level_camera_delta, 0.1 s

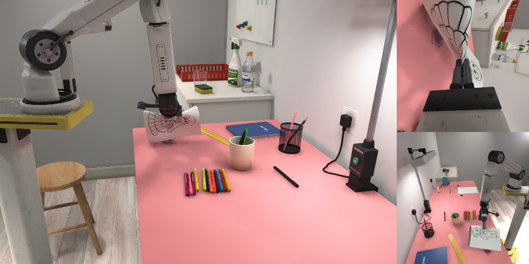R -97 370 1168, -2 54 84, -1 -84 54, 2. Camera 502, 0 35 94, 100 -1 0

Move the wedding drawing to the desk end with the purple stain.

R501528490500501500503
